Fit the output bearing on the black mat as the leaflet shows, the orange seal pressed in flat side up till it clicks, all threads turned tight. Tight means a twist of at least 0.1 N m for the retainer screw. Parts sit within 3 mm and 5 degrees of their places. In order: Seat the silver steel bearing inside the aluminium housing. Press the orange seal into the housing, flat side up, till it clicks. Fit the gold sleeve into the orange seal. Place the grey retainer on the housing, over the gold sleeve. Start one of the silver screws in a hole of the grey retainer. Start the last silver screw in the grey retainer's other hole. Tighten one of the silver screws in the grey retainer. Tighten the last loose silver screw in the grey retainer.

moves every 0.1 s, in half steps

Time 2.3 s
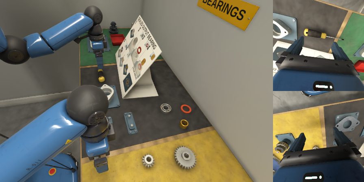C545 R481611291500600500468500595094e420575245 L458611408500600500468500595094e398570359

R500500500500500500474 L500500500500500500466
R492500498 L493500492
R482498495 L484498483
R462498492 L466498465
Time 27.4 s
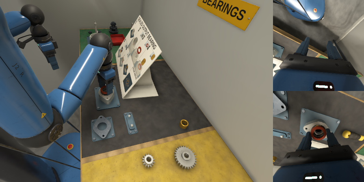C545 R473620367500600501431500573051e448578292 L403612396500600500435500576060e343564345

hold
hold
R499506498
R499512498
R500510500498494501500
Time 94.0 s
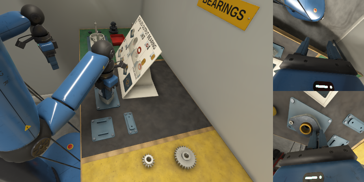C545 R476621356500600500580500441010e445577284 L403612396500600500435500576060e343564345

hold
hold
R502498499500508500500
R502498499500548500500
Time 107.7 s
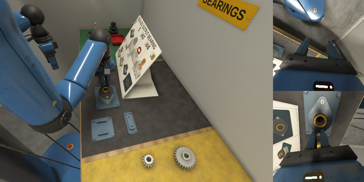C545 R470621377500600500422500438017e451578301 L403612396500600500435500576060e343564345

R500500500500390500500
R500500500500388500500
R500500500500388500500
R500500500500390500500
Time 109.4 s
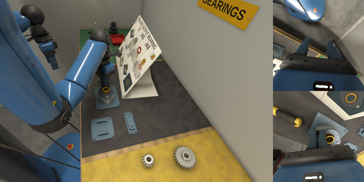C545 R470621377500600500575500434010e451578301 L403612396500600500435500576060e343564345

R502500499500606500500
R502500499500608500500
R502500499500608500500
R500500500500608500500
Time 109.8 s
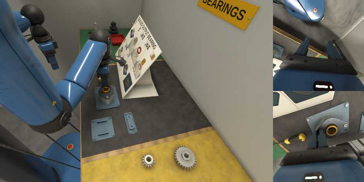C545 R470621377500600500502500400010e451578301 L403612396500600500435500576060e343564345

R500500500500608500500
R500500500500608500500
R500500500500608500500
R500500500500608500500
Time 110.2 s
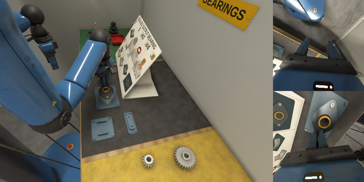C545 R470621377500600500427500431010e451578301 L403612396500600500435500576060e343564345

R500500500500608500500
R501500502500608500500
R501500502500608500500
R501500502500608500500
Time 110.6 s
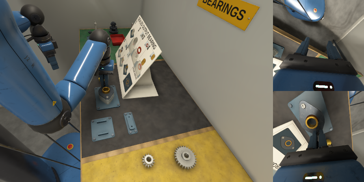C545 R470621377500600500400500508010e451578301 L403612396500600500435500576060e343564345

R501500502500608500500
R503500500500608500500
R503500500500608500500
R503500500500608500500
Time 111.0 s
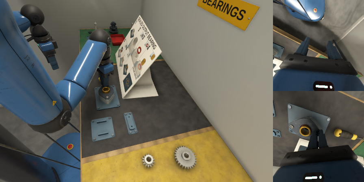C545 R470621377500600500439500579010e451578301 L403612396500600500435500576060e343564345

R503500500500608500500
R503500500500608500500
R503500500500608500500
R503500500499608498500
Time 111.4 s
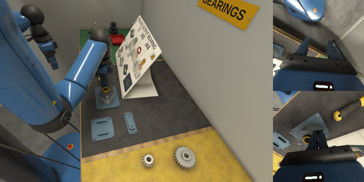C545 R470621377499600500517500599010e451578301 L403612396500600500435500576060e343564345

R503500500499608498500
R503500500500610500500
R503500500500608500500
R502500499499608498500
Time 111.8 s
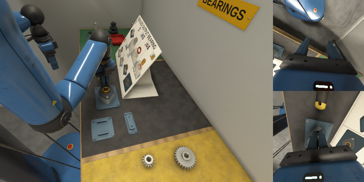C545 R470621377499600500584501554010e451578301 L403612396500600500435500576060e343564345

R502500499499608498500
R502500499500600500510
R502500499500562500507
R502500499499522498500
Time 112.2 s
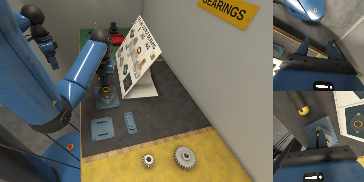C545 R470621377500600500600500498010e451578301 L403612396500600500435500576060e343564345

hold
hold
hold
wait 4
R499498498
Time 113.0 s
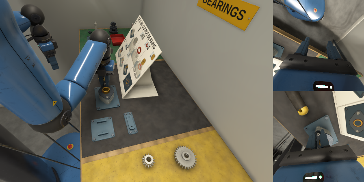C545 R470621377500600500600500497017e451578301 L403612396500600500435500576060e343564345

hold
hold
hold
R498500501500454500500
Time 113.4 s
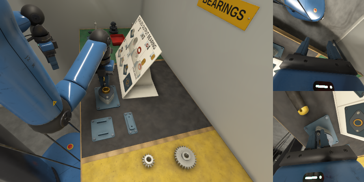C545 R470621377500600500600500502017e451578301 L403612396500600500435500576060e343564345

R500500500500406500500
R500498500501392502500
R500498500501392502500
R500500500500392500500
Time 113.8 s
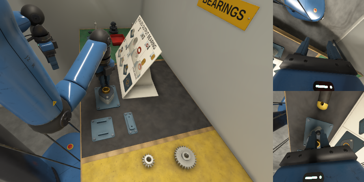C545 R470621377500600500566500575017e451578301 L403612396500600500435500576060e343564345

R500500500500392500500
R500500500500392500500
R500500500500392500500
R500500500500392500500
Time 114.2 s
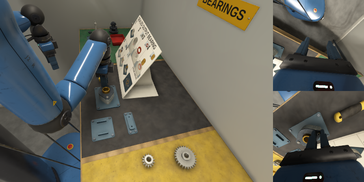C545 R470621377500600500489500599017e451578301 L403612396500600500435500576060e343564345

R500500500500392500500
R500500500500392500500
R500498500500392500500
R500498500500392500500
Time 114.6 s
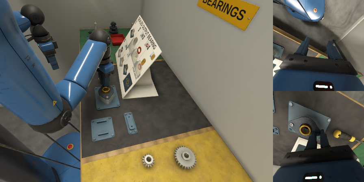C545 R470621377500600500419500559017e451578301 L403612396500600500435500576060e343564345

R500500500500392500500
R500500500500392500500
R500500500500392500500
R500500500500392500500
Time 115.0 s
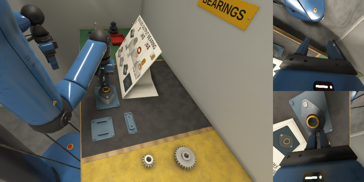C545 R470621377500600500402500479017e451578301 L403612396500600500435500576060e343564345

R500500500500392500500
R500500500500392500500
R500498500500392500500
R500498500500392500500
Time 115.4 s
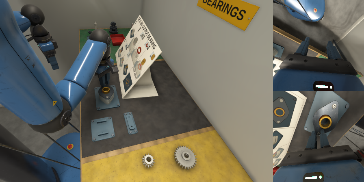C545 R470621377500600500449500414017e451578301 L403612396500600500435500576060e343564345

R500500500500392500500
R500500500500392500500
R500500500500392500500
R500500500500392500500
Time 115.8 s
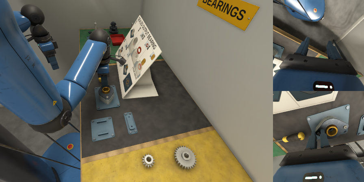C545 R470621377500600500530500405017e451578301 L403612396500600500435500576060e343564345

R500500500500392500500
R500498500501392502500
R500498500501400502484
R499500498500438500500
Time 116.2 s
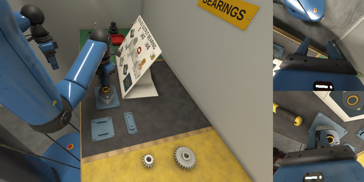C545 R470621377500600500587500452017e451578301 L403612396500600500435500576060e343564345

hold
R500500500
R500500500500508500500
R500500500500546500500
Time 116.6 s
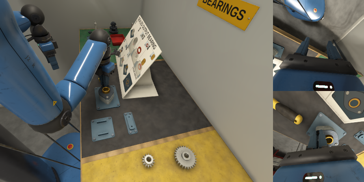C545 R470621377500600500586500448010e451578301 L403612396500600500435500576060e343564345

R500500500500588500500
R500500500500606500500
R500500500500608500500
R500500500500608500500
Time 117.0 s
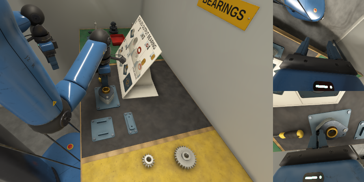C545 R470621377500600500523500403010e451578301 L403612396500600500435500576060e343564345

R500500500500608500500
R500500500500608500500
R500500500500608500500
R500500500500608500500
